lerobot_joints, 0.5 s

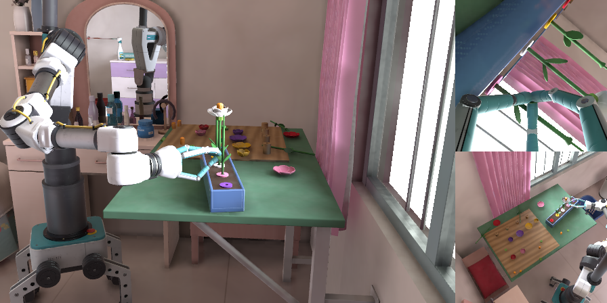R joints 147 130 -120 77 140 -68 -92, 416 -699 895, 93 36 -9, 2 17 99, 0, tips 0 -4 198, 4 2 199, -5 5 199. Torso joints 277. Base. Camera 22 -1792 1253, 35 89 -28, 93 -36 2
{"j1.pos": 146.9, "j2.pos": 129.6, "j3.pos": -120.2, "j4.pos": 76.5, "j5.pos": 140.5, "j6.pos": -68.0, "j7.pos": -91.6, "grip.pos": 0, "thumb_x.pos": 0.0, "thumb_y.pos": -4.1, "thumb_z.pos": 197.6, "index_x.pos": 4.1, "index_y.pos": 2.3, "index_z.pos": 198.9, "middle_x.pos": -5.1, "middle_y.pos": 5.0, "middle_z.pos": 199.2, "t1.pos": 276.9, "forward.pos": 0.0, "left.pos": 0.0, "turn_left.pos": 0.0}

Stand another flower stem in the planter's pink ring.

{"j1.pos": 146.7, "j2.pos": 129.7, "j3.pos": -119.8, "j4.pos": 77.0, "j5.pos": 140.0, "j6.pos": -67.7, "j7.pos": -91.9, "grip.pos": 0, "thumb_x.pos": 0.0, "thumb_y.pos": -2.2, "thumb_z.pos": 196.8, "index_x.pos": -0.4, "index_y.pos": -0.9, "index_z.pos": 197.3, "middle_x.pos": -0.9, "middle_y.pos": 1.0, "middle_z.pos": 197.6, "t1.pos": 276.8, "forward.pos": -0.1, "left.pos": -0.1, "turn_left.pos": 0.0}
